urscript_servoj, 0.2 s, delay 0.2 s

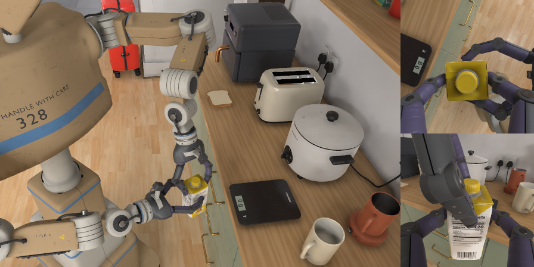R joints 45 9 -70 73 -12 5 132, 466 134 192, 34 92 -18, 94 -34 0, 47, tips 0 -31 145, 0 33 146. L joints 104 21 -107 99 -65 -7 -121, 469 140 213, 32 -12 -94, -34 -94 0, 51, tips 0 34 146, 0 -34 146. Torso joints 675. Camera 786 -351 971, -39 61 -69, 81 58 5
servoj([0.7839, 0.1628, -1.2288, 1.2692, -0.2170, 0.0857, 2.3125]) # right
rq_move(160) # right
set_thumb([0.000, -0.031, 0.145]) # right
set_index([0.000, 0.033, 0.146]) # right
servoj([1.8113, 0.3617, -1.8740, 1.7348, -1.1310, -0.1192, -2.1205]) # left
rq_move(151) # left
set_thumb([0.000, 0.034, 0.146]) # left
set_index([0.000, -0.034, 0.146]) # left
set_torso([0.675])

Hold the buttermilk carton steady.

servoj([0.7839, 0.1639, -1.2285, 1.2710, -0.2173, 0.0858, 2.3127]) # right
rq_move(190) # right
set_thumb([0.000, 0.001, 0.133]) # right
set_index([0.000, -0.015, 0.124]) # right
rq_move(127) # left
set_thumb([0.000, 0.040, 0.146]) # left
set_index([0.000, -0.039, 0.146]) # left
